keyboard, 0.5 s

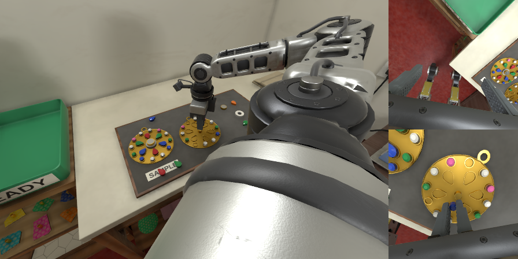R 23 407 431, 0 100 0, 26 0 97, 12. L -359 162 141, 0 100 0, 50 0 87, 110. Base. Head -60 45. Camera 1251, 0 71 71, 100 0 0

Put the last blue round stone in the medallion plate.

R> a18 f16 s46 x11
